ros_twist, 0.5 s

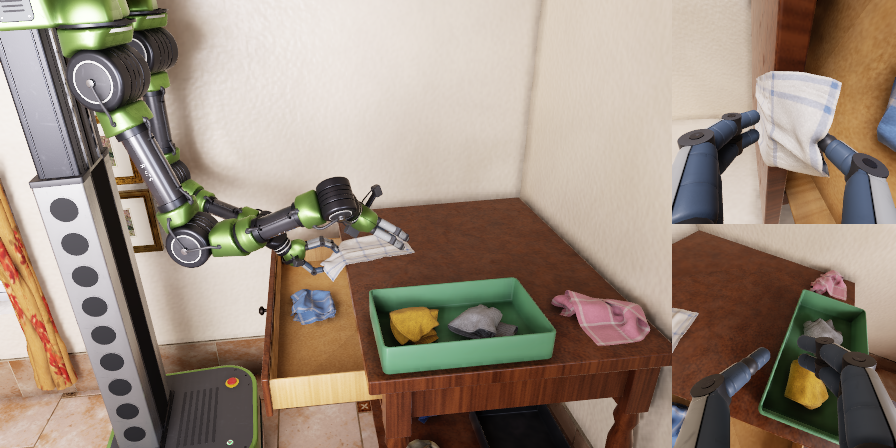R 651 -270 977, 76 9 -64, 29 -93 21, 30, tips 0 -24 146, 12 23 147, -12 23 147. L 533 66 755, 96 -4 -29, -29 1 -96, 51, tips 0 34 145, 12 -34 147, -12 -34 146. Base. Camera 372 -1309 1542, 12 89 -43, 99 -16 -5

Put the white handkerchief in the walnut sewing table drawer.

right_twist: {linear: {x: 0.000, y: 0.000, z: 0.000}, angular: {x: 0.00, y: 0.00, z: 0.00}}
right_gripper: {position: 0.030}
right_thumb: {thumb_x: 0.000, thumb_y: 0.000, thumb_z: 0.000}
right_index: {index_x: 0.000, index_y: 0.000, index_z: 0.000}
right_middle: {middle_x: 0.000, middle_y: 0.000, middle_z: 0.000}
left_twist: {linear: {x: -0.016, y: 0.004, z: 0.019}, angular: {x: 0.00, y: 0.00, z: 0.00}}
left_gripper: {position: 0.044}
left_thumb: {thumb_x: 0.000, thumb_y: -0.008, thumb_z: 0.000}
left_index: {index_x: 0.000, index_y: 0.010, index_z: -0.001}
left_middle: {middle_x: 0.000, middle_y: 0.008, middle_z: 0.000}
cmd_vel: {linear: {x: 0.000, y: 0.000}, angular: {z: 0.000}}
